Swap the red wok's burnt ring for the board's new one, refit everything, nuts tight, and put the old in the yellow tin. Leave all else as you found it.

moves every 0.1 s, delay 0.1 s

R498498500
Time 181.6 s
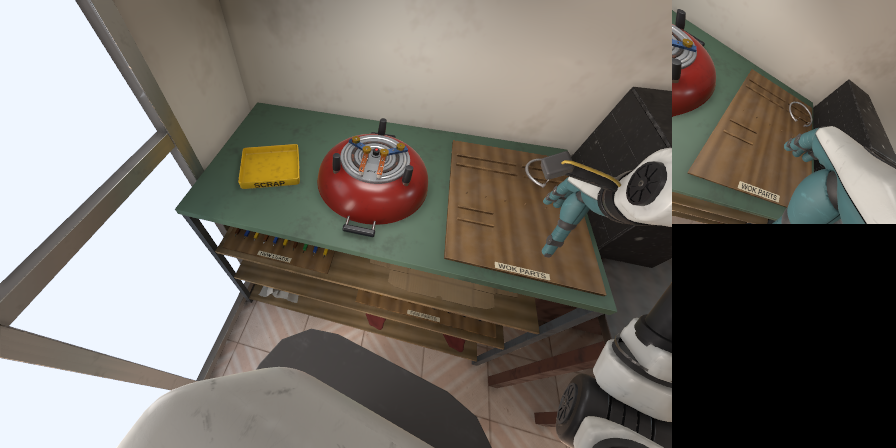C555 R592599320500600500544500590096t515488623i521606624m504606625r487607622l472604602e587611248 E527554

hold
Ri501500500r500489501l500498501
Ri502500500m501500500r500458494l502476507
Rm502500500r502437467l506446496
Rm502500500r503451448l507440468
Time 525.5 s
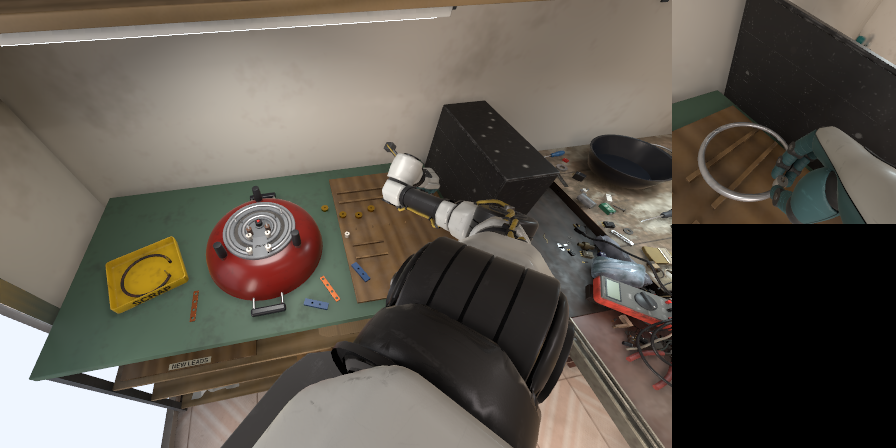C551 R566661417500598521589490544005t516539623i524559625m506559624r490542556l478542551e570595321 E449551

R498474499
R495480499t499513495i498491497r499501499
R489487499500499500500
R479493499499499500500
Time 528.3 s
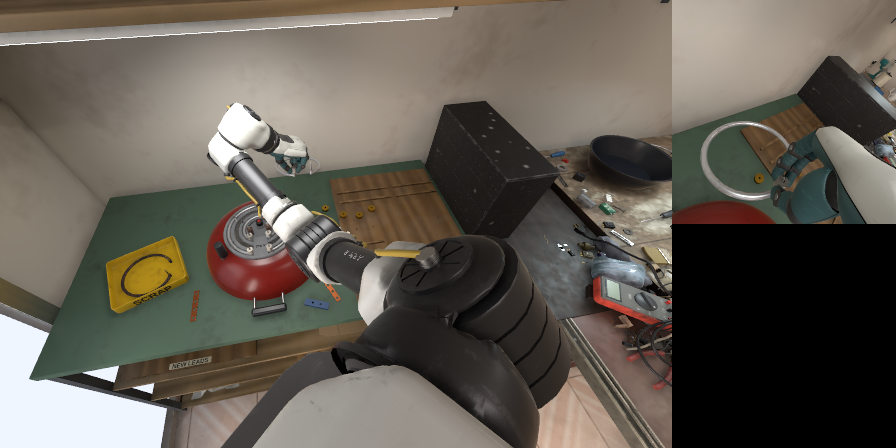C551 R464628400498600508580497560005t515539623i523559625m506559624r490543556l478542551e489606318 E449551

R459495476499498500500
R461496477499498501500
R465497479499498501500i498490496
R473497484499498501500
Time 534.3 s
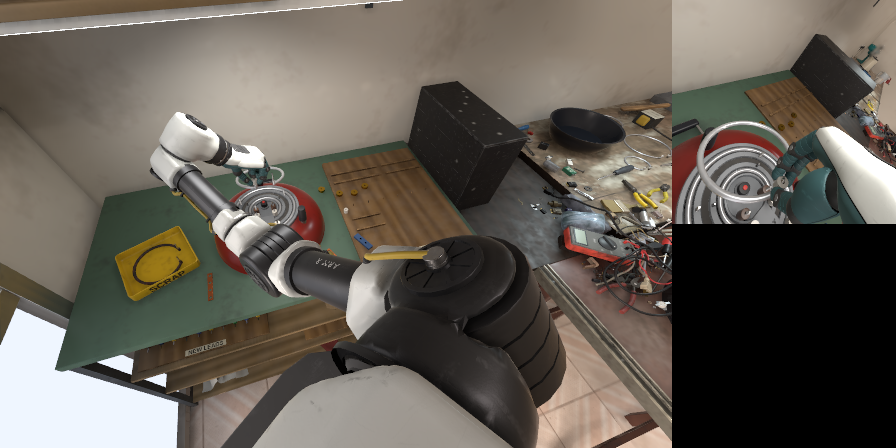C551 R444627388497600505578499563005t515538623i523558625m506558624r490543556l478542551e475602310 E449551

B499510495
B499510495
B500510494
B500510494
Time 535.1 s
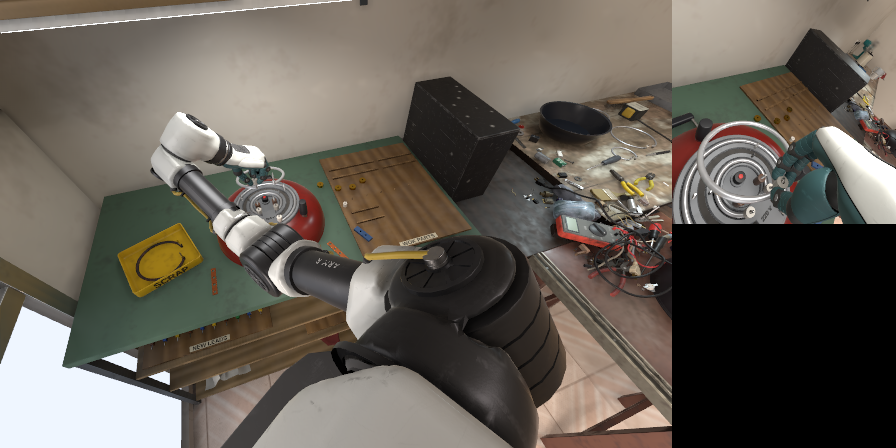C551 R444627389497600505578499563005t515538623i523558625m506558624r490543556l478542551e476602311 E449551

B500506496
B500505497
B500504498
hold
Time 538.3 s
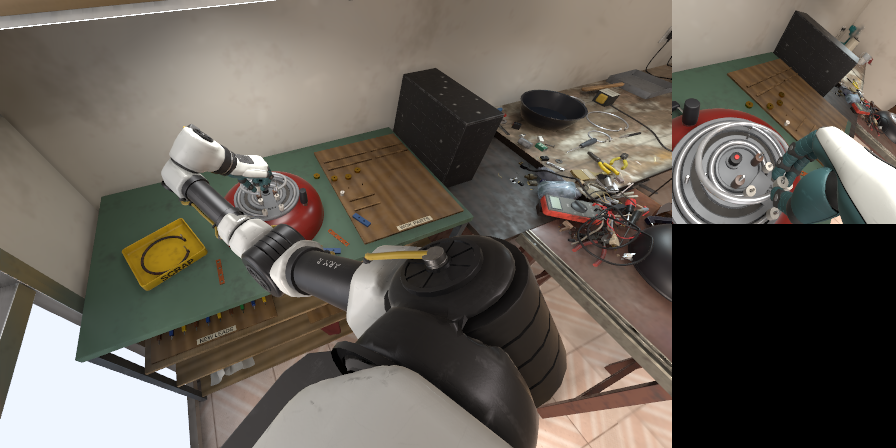C551 R444636391497600508581497559005t515538623i523558625m506558624r490543556l478542551e476602311 E449551

hold
hold
hold
hold
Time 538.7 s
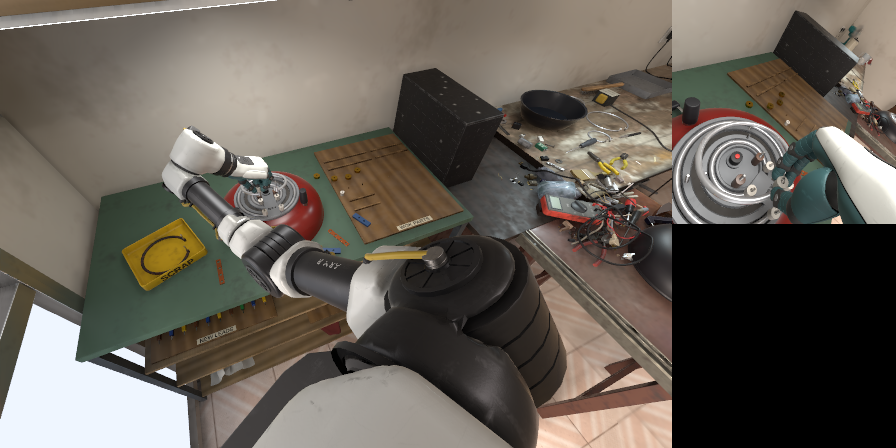C551 R444637391497600508581497559005t515538623i523558625m506558624r490543556l478542551e476602311 E449551

hold
hold
hold
R501503499500502500500
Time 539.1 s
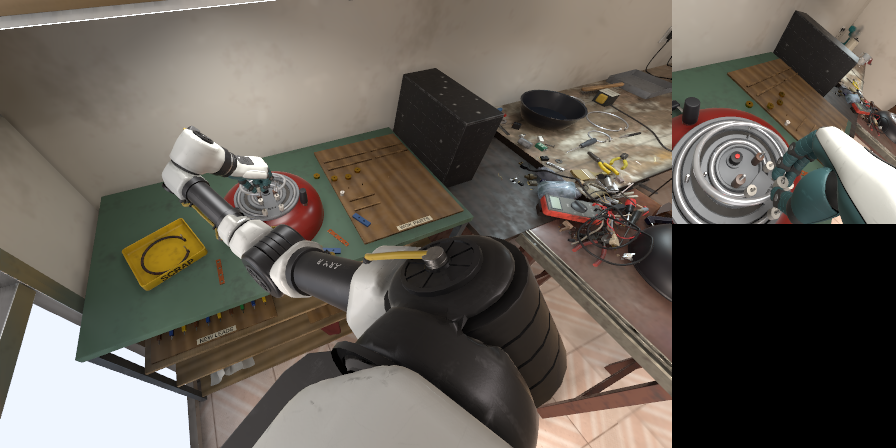C551 R444637391497600508581497559005t515538623i523558625m506558624r490543556l478542551e476602311 E449551

R501509499500503500500
R501513499
R501514498501501500500
R501512497503501500500
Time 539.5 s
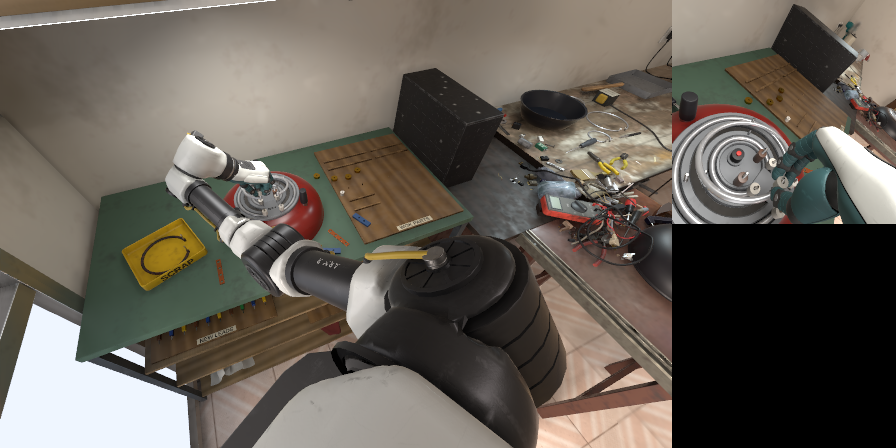C551 R444642391498600508582497557005t515538623i523558625m506558624r490543556l478542551e476602311 E449551

R500511495506500501500
R500509494508500501500
R501509494508500501500
R500508494509500501500
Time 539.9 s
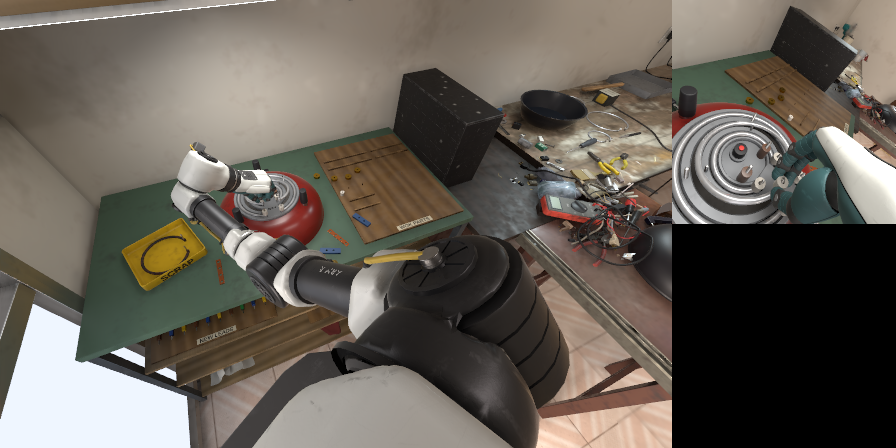C551 R445647390497598517583493556005t515538623i523558625m506558624r490543556l478542551e478607307 E449551

R501508494509500501500
R501508495507499500500
R500507496504498500500
R500505498498497499500
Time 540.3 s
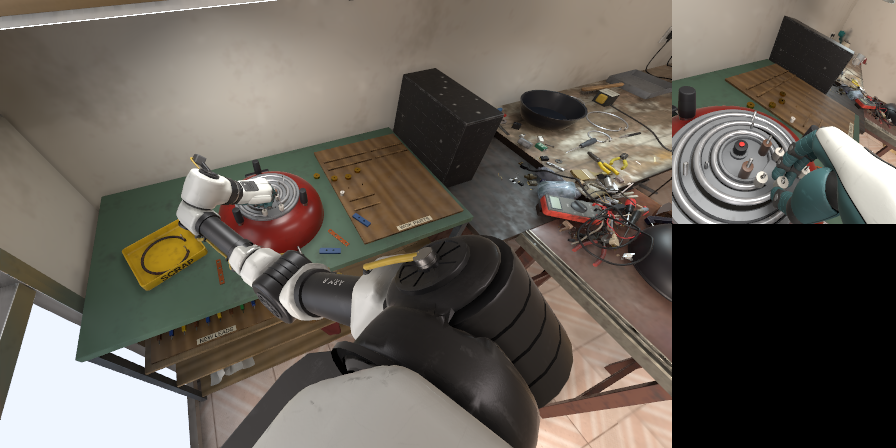C551 R445651389496596526582488556005t515538623i523558625m506558624r490543556l478542551e480612303 E449551

R500503499493496497500
R500501501490496496500
R500501500490496497500
R500500499493497499500t502514495i498491496m500494498
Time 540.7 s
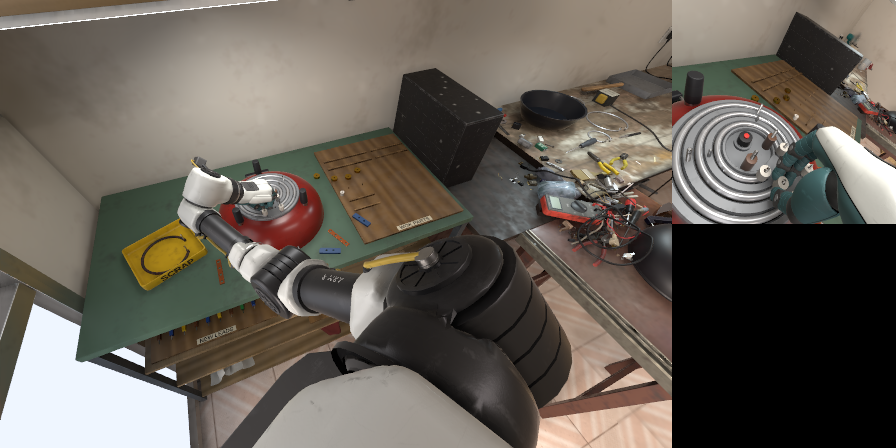C551 R445653389499599515578492562005t515537623i523557624m506558624r490543556l478542551e479609306 E449551

hold
hold
hold
Rt501507498i499495499m500497499
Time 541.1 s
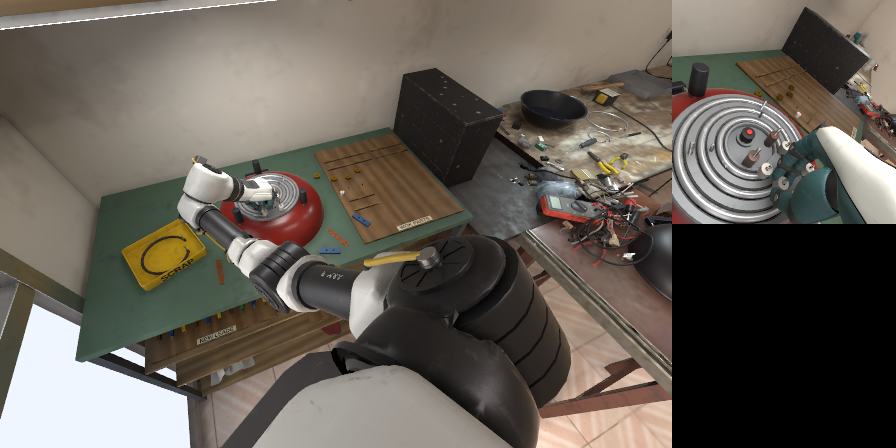C551 R445653389499599512578494563005t515537624i522557624m506558625r490543556l478542551e479608306 E449551

Rt499500500i500499500m500500499
R500499499500499499500t500498500i500502500m500502500
Rt500496500i500504500m500504500
R500498499m500504500
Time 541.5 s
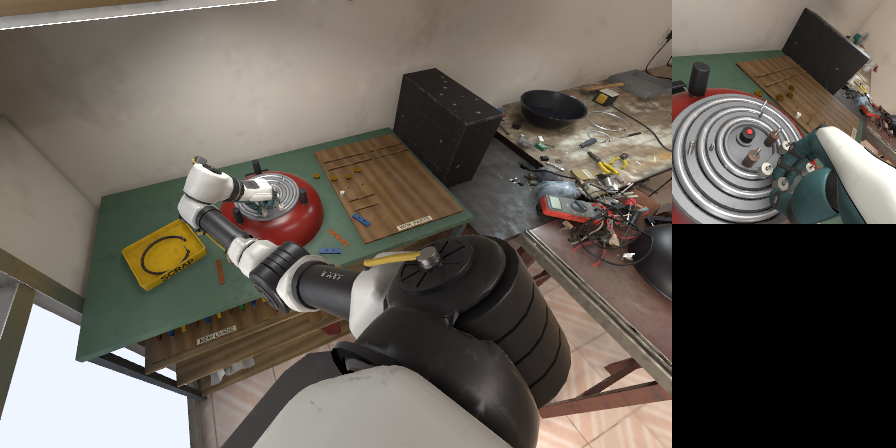C551 R445653389499599512577493563011t515534624i523560624m506561625r490543556l478542551e479608306 E449551

hold
Rt500497500m500502500r500499502l500500502
R501493499t500495500i501503500m500503500r500498506l501498505
R501484499m500503501r500499504l500499503
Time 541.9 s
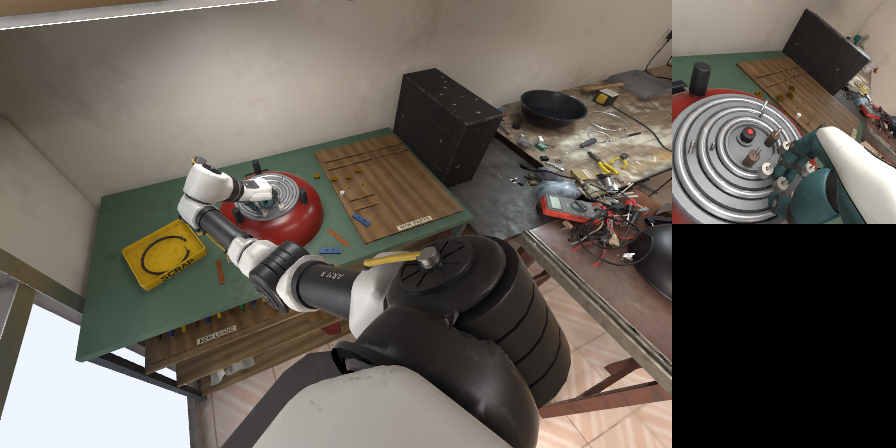C551 R445652389499599512577493564018t515530624i523563625m506564625r490541558l478541554e479608306 E449551

R502475499i501503501r500500502l501498504
R503467499r501498504l501499504
R512470501l501499503
R525480504499500500500r500499503l500500502
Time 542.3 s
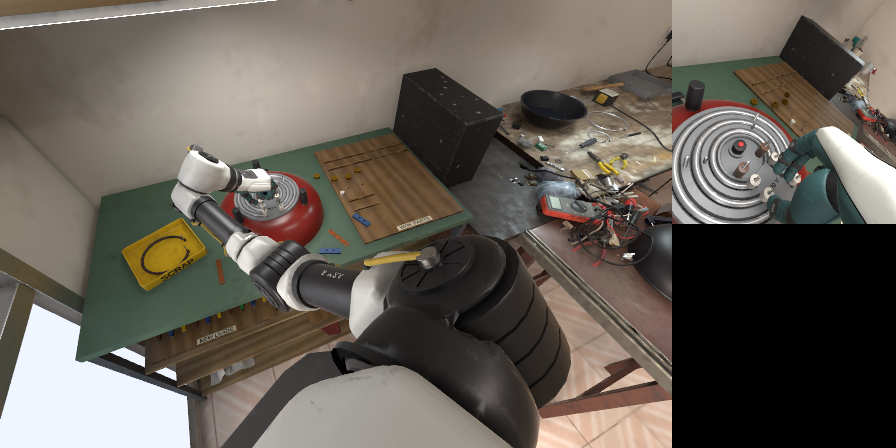C551 R446642389499599512577493564023t515528624i524566626m506566625r491539564l479539558e480608307 E449551

R539491508r500500502l500500501
R548496511499500500500
R553498512498500500500r500501501
R555498511
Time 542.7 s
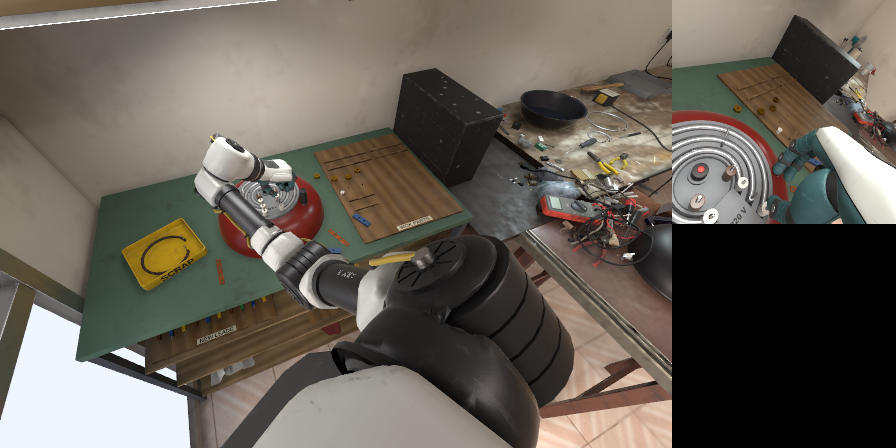C551 R464640394499600510577495564023t515528624i524566626m506566625r491540566l479539559e493614311 E449551

R555498512498500500500
R554498513
R554497515498501499500
R554497515498501499500
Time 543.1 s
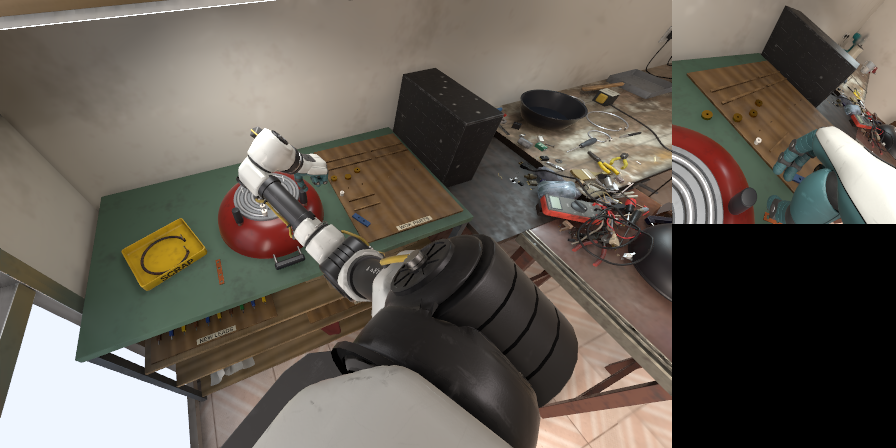C551 R486640400499600507577496564023t515528624i524566626m506566625r490540566l479539559e512617317 E449551

R554497511497500500500
R555498502497500500500
R554497493497500499500
R552497486497500499500
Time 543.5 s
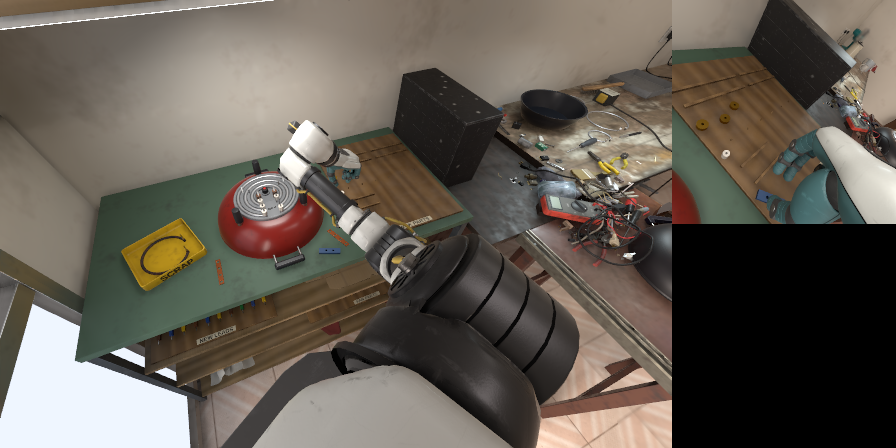C551 R509640402500600503577498564023t515528624i524566626m506566625r490540566l479539559e536613321 E449551

R542496485
R530497488498500500500
R517498492
hold
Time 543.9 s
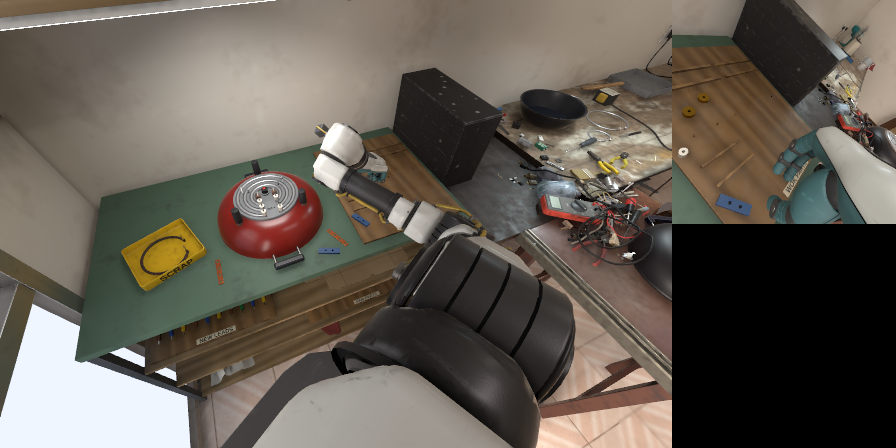C551 R522639398500600501577500564023t515528624i524566626m506566625r490540566l479539559e558603323 E449551

hold
hold
hold
hold
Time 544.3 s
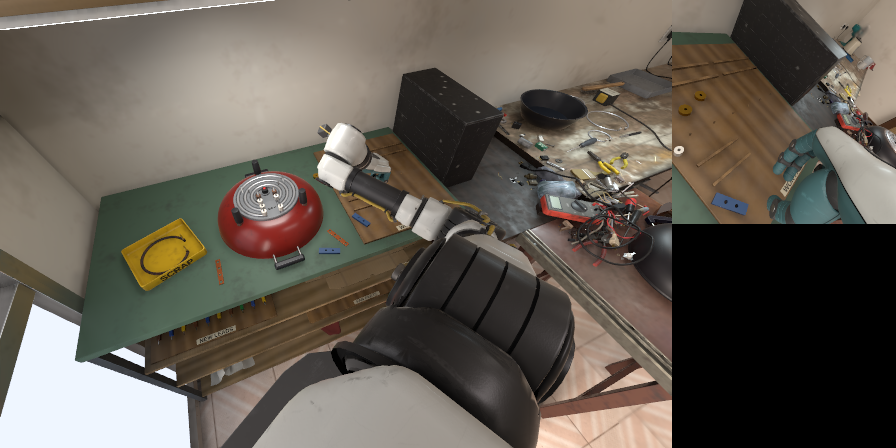C551 R522639397500600500577500564023t515528624i524566626m506566625r490540566l479539559e559603323 E449551

hold
R499499500
hold
hold
hold
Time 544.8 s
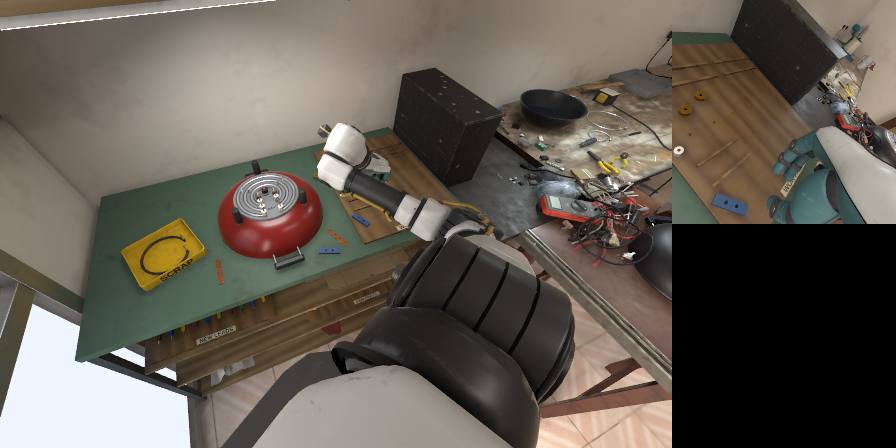C551 R522640398500600500577500564023t515528624i524566626m506566625r490540566l479539559e558603323 E449551

B501499500
B505493505
B514481512
B524469520
B530460524
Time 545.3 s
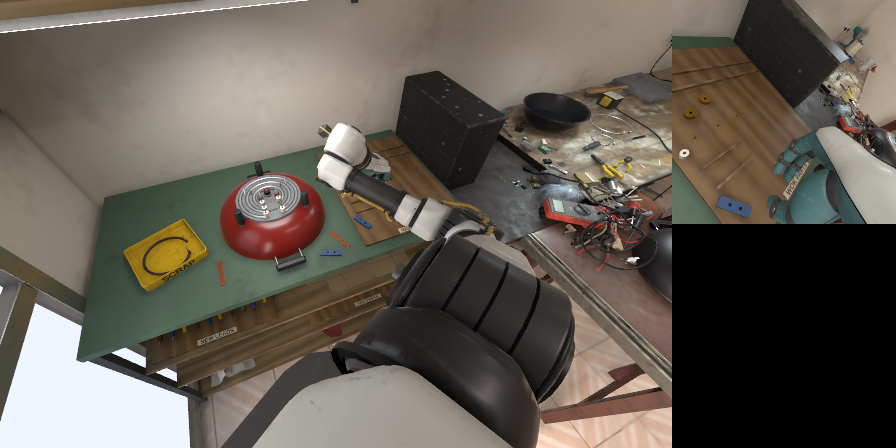C551 R522638400500600501577499564023t515528624i524566626m506566625r490540566l479539559e557603330 E449551

B531458526
B527463523
B521473517
B510487509
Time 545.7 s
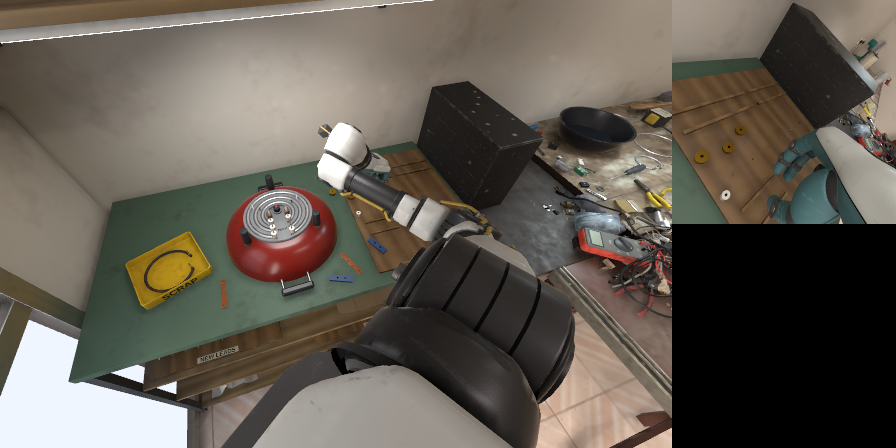C552 R522641396500600499577501564023t515528624i524566626m506566625r490540566l479539559e557603321 E449551

R498492489501500500500
hold
R502497497
hold
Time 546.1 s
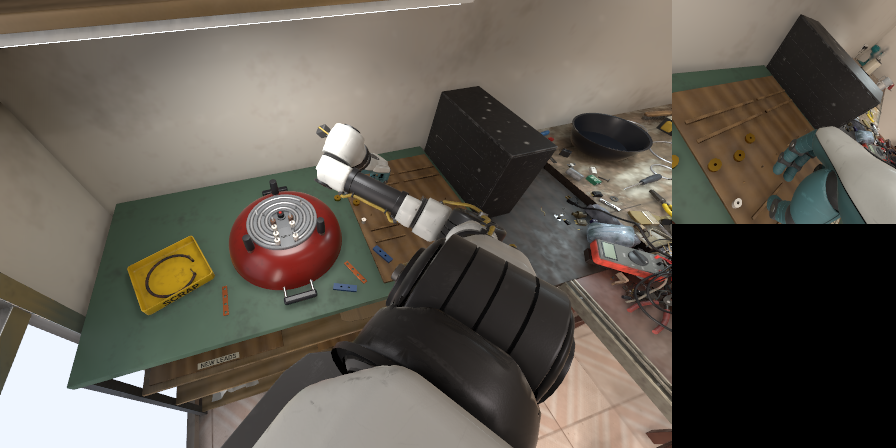C551 R522638397500600501577499564023t515528624i524566626m506566625r490540566l479539559e559603323 E449551

hold
hold
hold
hold
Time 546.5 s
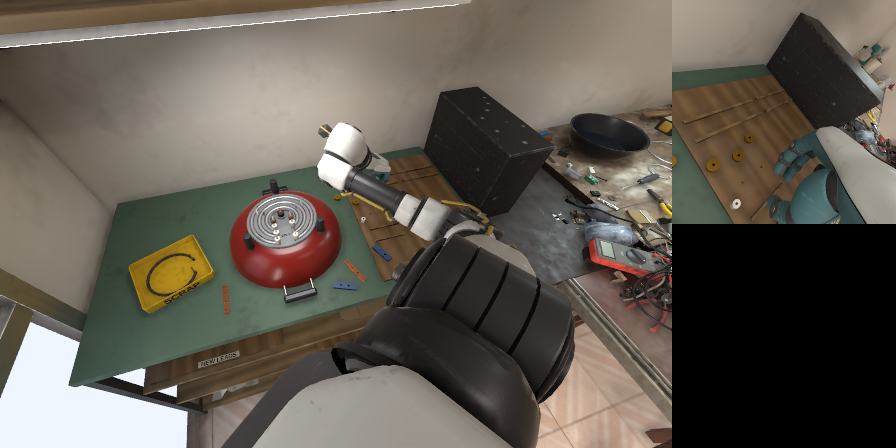C551 R522640398500600500577500564023t515528624i524566626m506566625r490540566l479539559e558603322 E449551

hold
hold
R500494499
R500492500
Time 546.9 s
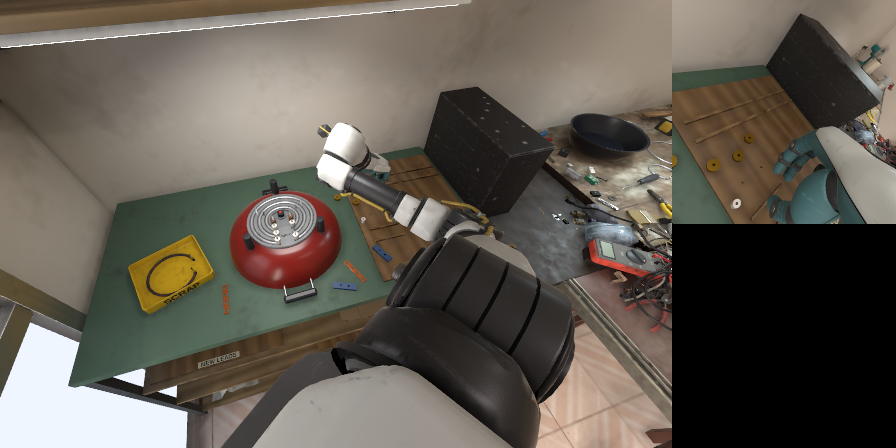C551 R522639398500600500577500564023t515528624i524566626m506566625r490540566l479539559e558603323 E449551

R499497500
R499508499
R498521498
R498531498
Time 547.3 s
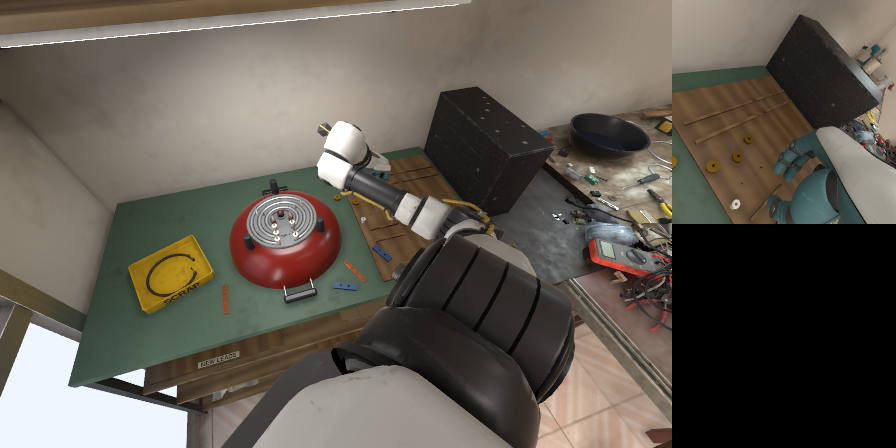C551 R522640398500600500577500564023t515528624i524566626m506566625r490540566l479539559e557605322 E449551

R498541498
R499546498
R499547498
R499542498
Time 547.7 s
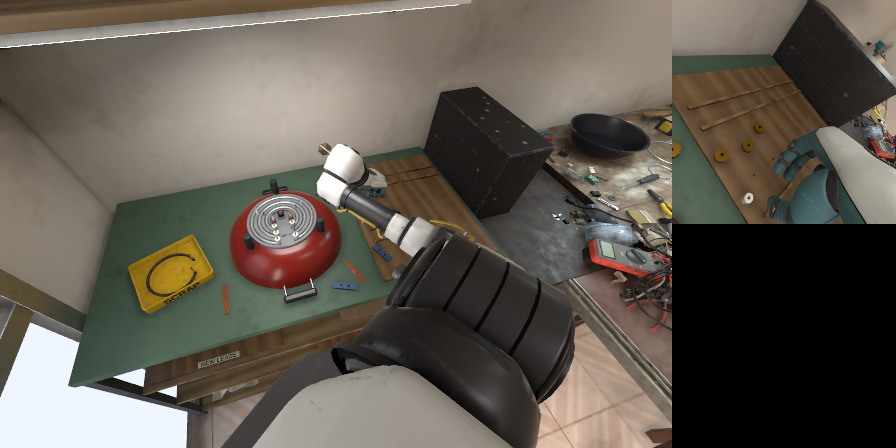C551 R522658397500600500577500564023t515528624i524566626m506566625r490540566l479539559e550614315 E449551

R499532499
R499521499
R499508499
R499502499
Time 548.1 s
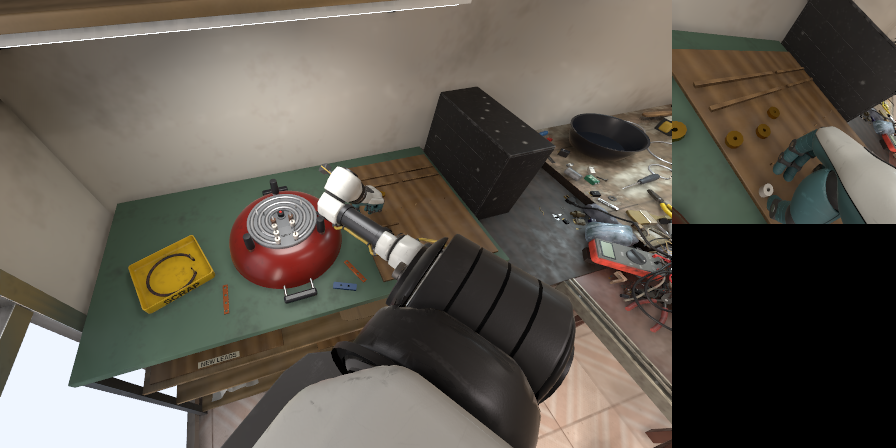C551 R522670397500600500577500564023t515528624i524566626m506566625r490540566l479539559e546618312 E449551

hold
hold
hold
R499504499
R499511499
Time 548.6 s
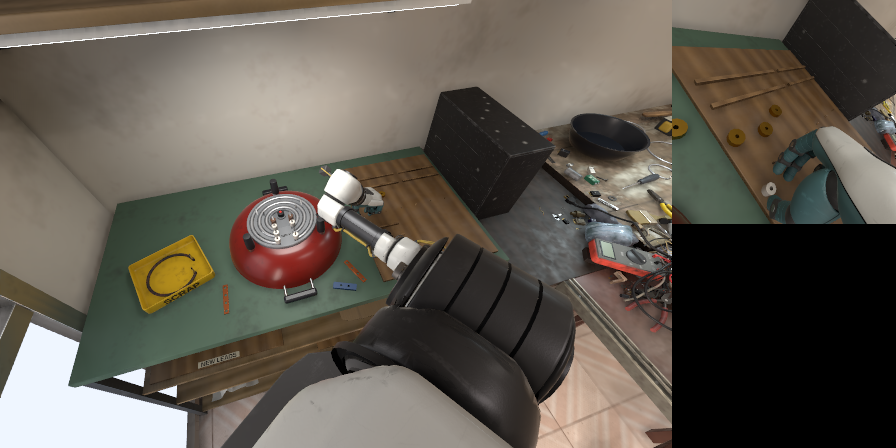C551 R521671397500600500577500564023t515528624i524566626m506566625r490540566l479539559e545618312 E449551

R499514499
R500513499
R500507499500500499500
hold
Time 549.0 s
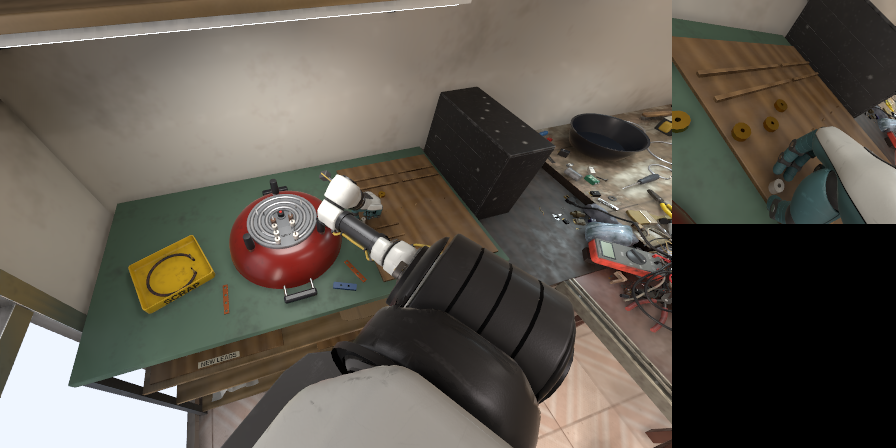C551 R521677397500600500577500564023t515528624i524566626m506566625r490540566l479539559e543620311 E449551

R499498499
hold
hold
Rt500509501i500494500m500495500
R500498499500499500500
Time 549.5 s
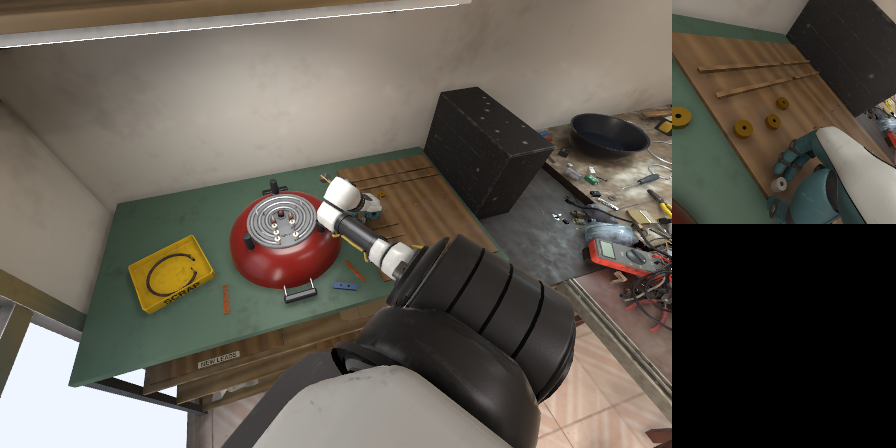C551 R521677397501600500577500564023t515528624i524566626m506566626r490540566l479539559e542620311 E449551

Rt500504500i500494500m500494500
R500499499500500500500t500503500i500496500m500494500
Rt500505499i499497499m500498499
Rt501510497i499496498m500497498r500500497l500500497
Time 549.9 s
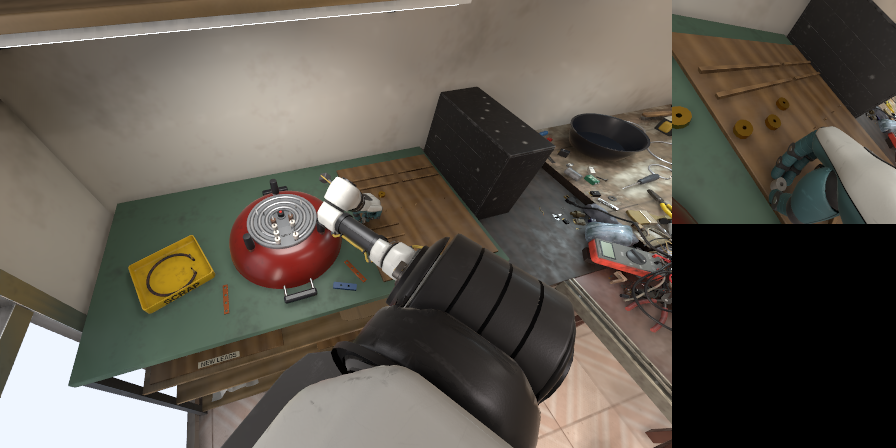C551 R521677397501600500577500564009t515535625i524558626m506559626r490540566l479539559e543620311 E449551

Rl501500497
Ri499495498m500496498r500500497
Rt500505499i499496499m500497499r500500497l501501498
Rl500500498
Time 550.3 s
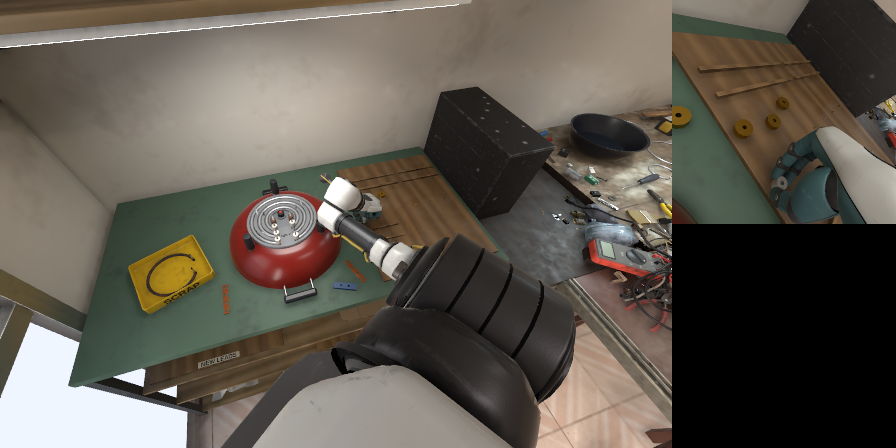C551 R521677397501600500577500564006t515537624i524558625m506559625r490540562l479539556e543620311 E449551

Ri500496499r500500497l500500498
R499493499t501506498r500501498l500501498
R498485499500499500500
R492476495500496500500
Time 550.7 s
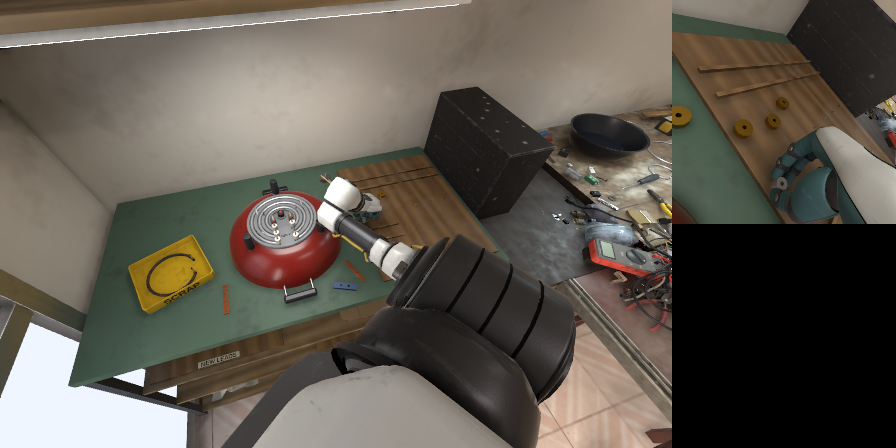C551 R521676397501600500577500564007t515537624i524558625m506559625r491541559l479540554e544619311 E449551

R481471489500492500500
R474468485500488500500
R474468485500483500500
R479470487500480500500t501507498r499501499
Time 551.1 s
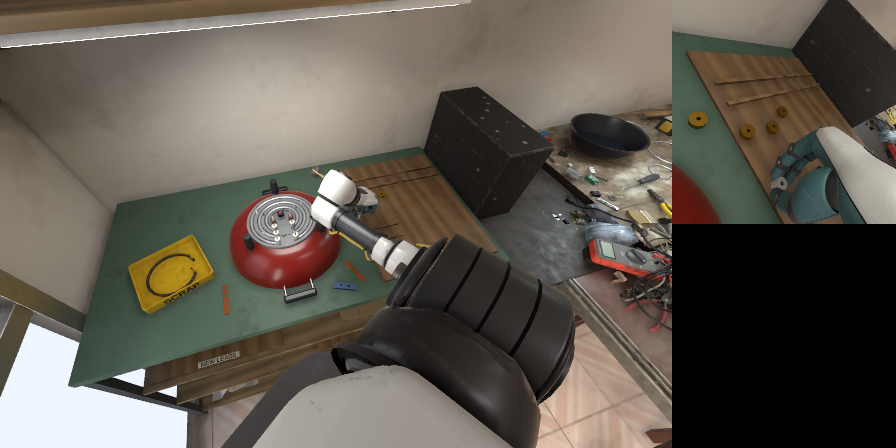C551 R514664393500600500568500573007t515537624i524558625m506559625r491541559l479541553e547619310 E449551

R484472490500480500500t501508498i499496499m500496499l500500499
R486474492500480500500r499501498
R487475493500479500500
R486475492499479500500t501507498r500501499l500501499
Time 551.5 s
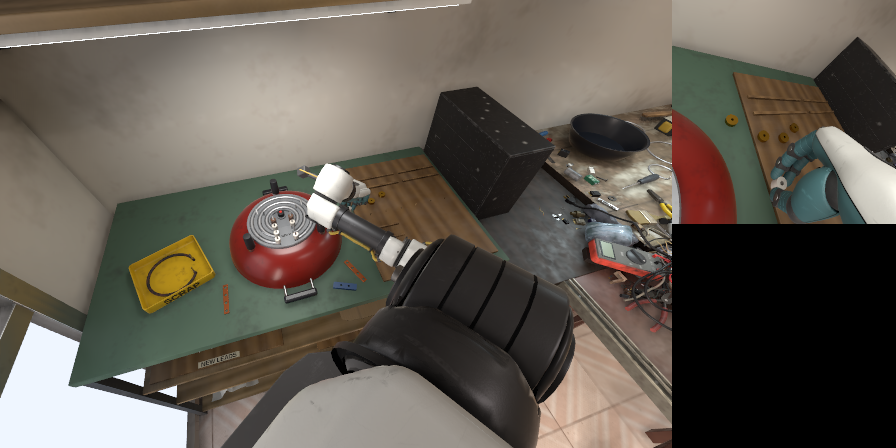C551 R507654389501600501544499590006t515537624i524558625m507559626r490542558l478541553e555615311 E449551

R486476492499479500500t501506498m500497498
R486478492500480500500t501505498i499497499m500498499
R485481492500480501500r500500501l501499501
R485485492500480501500t501507498m499497499
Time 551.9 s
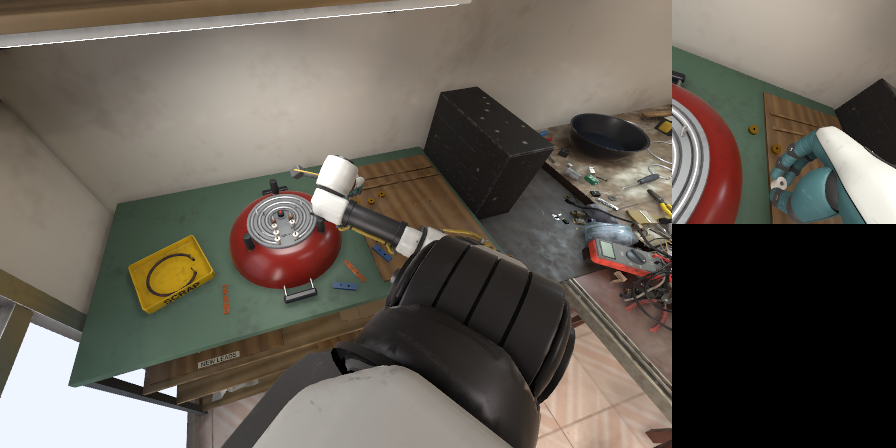C551 R502645386501600501517499599007t515537624i524558625m507559625r490543557l478542552e564607314 E449551

R485488492500479500500i499496499
R485491492500479500500
R484493491499479500500t501506499
R484495491499479500500
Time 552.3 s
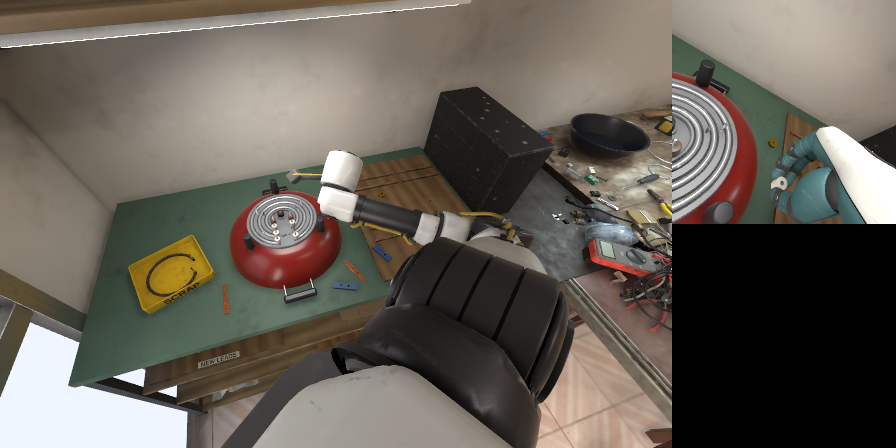C551 R496641383501600501487500599006t515537624i524558626m506559625r490542558l479541553e571598318 E449551

R485496492500480500500t501506498
R485497492500480501500t501505498i499498499m500499499
R484498492500480501500r500499501l500500501
R484499491500479500500t501504499r500499502
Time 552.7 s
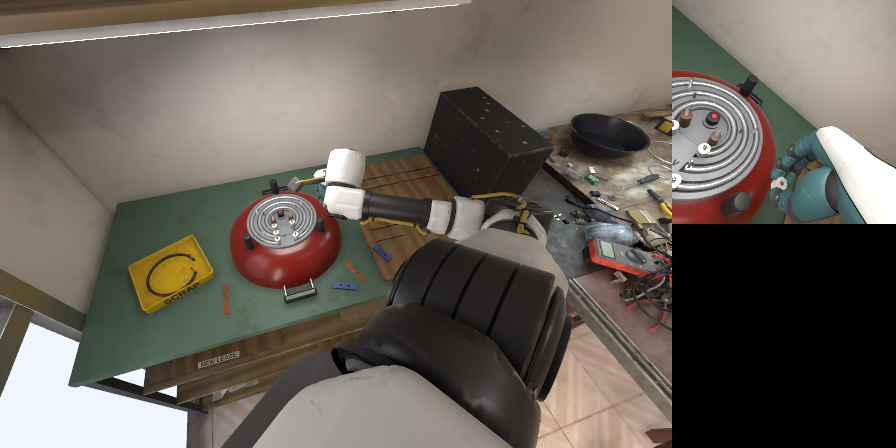C551 R491640380500600500460500591007t515537624i524558626m506559625r490542558l479541553e574589322 E449551

R483499491500479500500t501505499i500496499m500498499
R484499492500480500500
R484499492500480501500t501506498r500500499
R484499492500479500500
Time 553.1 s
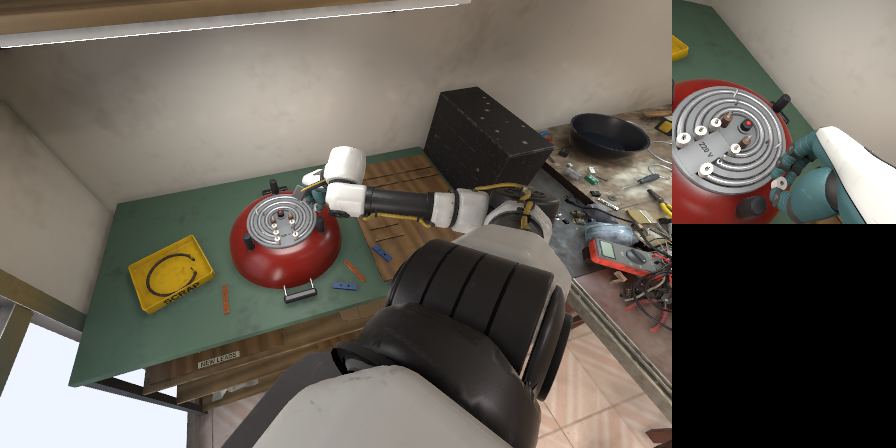C551 R485640376500600500435500576007t515537624i524558626m506559625r490541560l478541554e574588323 E449551

R484499492500479500500
R484499491500480500500
R484499491500479500500
R484499491500479500500
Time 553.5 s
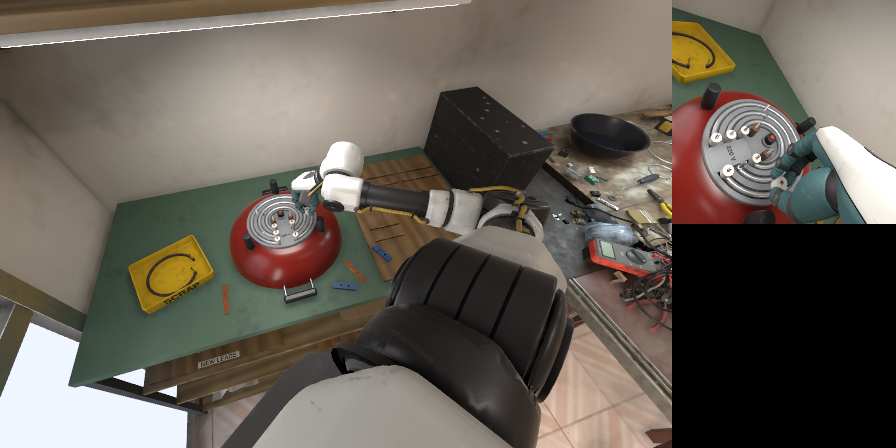C551 R479640373500600501416500554006t515537624i524558626m506559625r490541559l478541554e570593323 E449551

R484499492500479500500
R484499492500479500500
R485498492500479500500
R488501493500480500500
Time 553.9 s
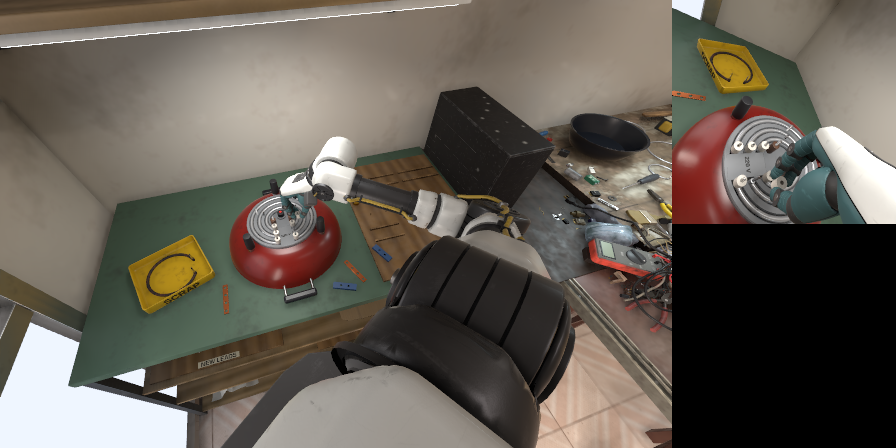C551 R473640370500600500404500527006t515537624i524558626m506559625r490541559l478541554e563599323 E449551

R492505495500480500500
R496509497500480500500
R499510499500481500500
R499508499500485500500
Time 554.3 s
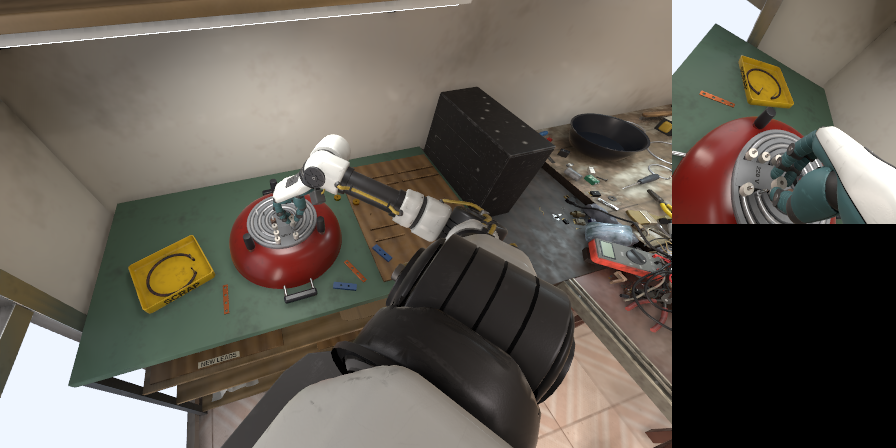C551 R471643368500600500400500499006t515537624i524558626m506559625r490541559l478541554e557603323 E449551

R499503499
hold
hold
R501503500499500502500
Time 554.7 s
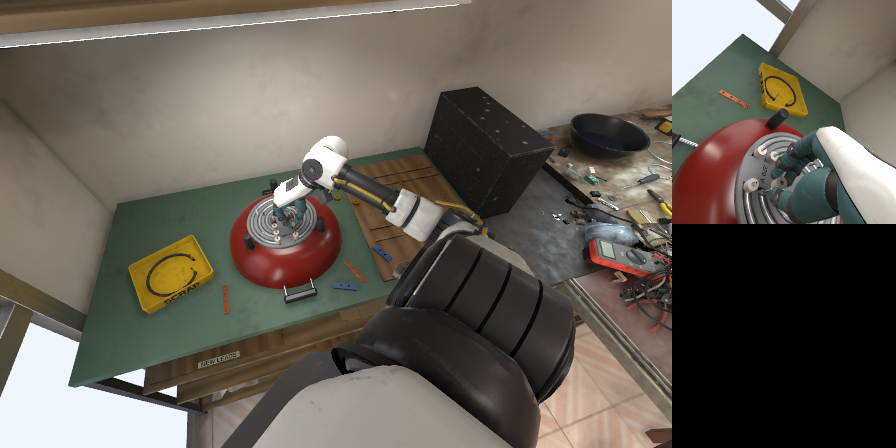C551 R470644368500600500401500489006t515537624i524558626m506559625r490541559l478541554e556604323 E449551

R501507500498500503500t500505499i499495499r500501499
R501508500
R499507499499500501500
hold
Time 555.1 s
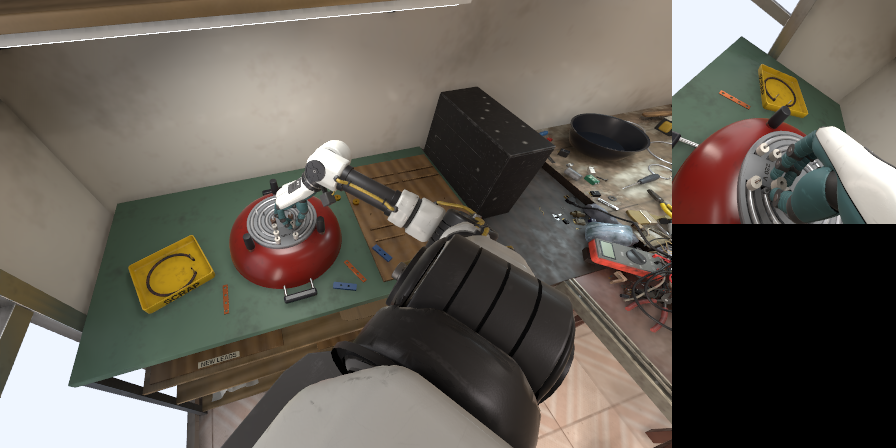C551 R471648368497600498401497489006t514537624i524557626m506559625r490542558l478541554e556605323 E449551

hold
Rt501505499i499497499m501499500r500500501
Rr500499501
Rr500499501l501500501
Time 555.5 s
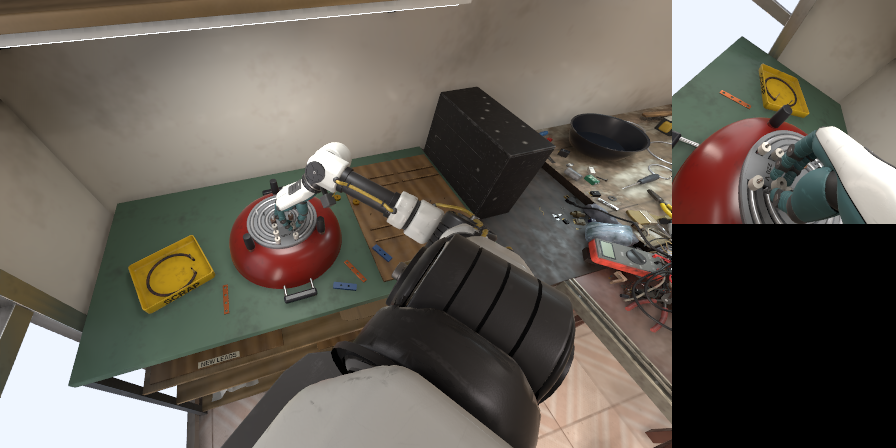C551 R471648368497600498401497489007t514537625i524557626m507560625r490542559l478541554e556605322 E449551

R500501499t501504499i499498499m500499500r500499501
R500506499t501503499r500500502l500499501
R500509498i499498499l500499502
R499510498r500500502
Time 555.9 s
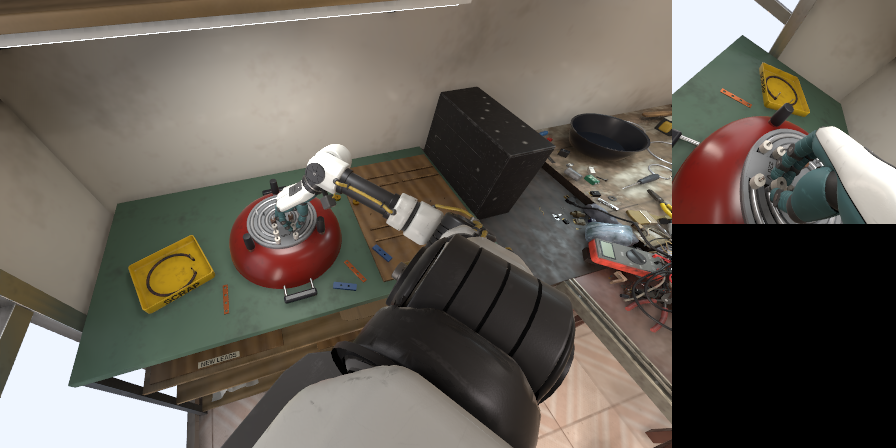C551 R471651368497600498401497489007t514537625i524558626m507560626r490541561l478540555e555606321 E449551

R499508499t501502499i500498499
Rt502503499
Rt502505499i499497499m500498499
Rt501507498m500497499r500500499l500500499
